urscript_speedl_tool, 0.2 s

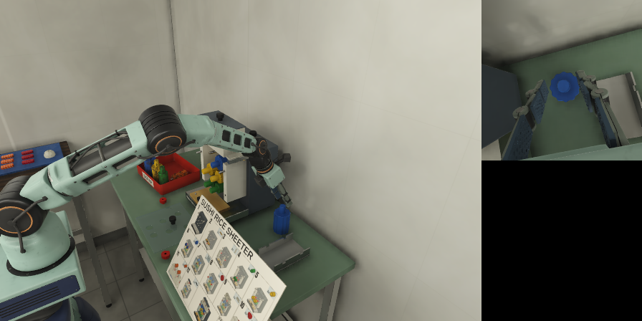R 156 683 966, 41 88 25, 54 -1 -84, 50. Base. Camera 841, 0 48 88, 100 0 0

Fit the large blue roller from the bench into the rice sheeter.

speedl(in_tool([-0.020, -0.003, 0.036, 0.03, -0.01, 0.02]), a=5)
rq_move(162)
set_base([0.000, 0.000, 0.00])
